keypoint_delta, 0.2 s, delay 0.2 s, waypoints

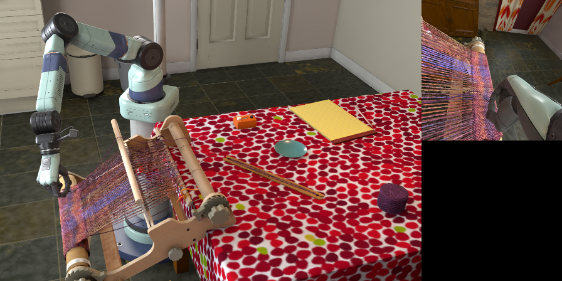R -430 979 1249, 37 93 9, -23 18 -96, 0, tips 17 38 106, 19 51 108, 7 45 64, -10 41 58, -22 41 52. Camera 1731, 2 52 85, 100 -3 0

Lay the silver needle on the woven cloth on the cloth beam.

R534529436499500499498500499t501503497i501496498m500500500r501500501l501499501
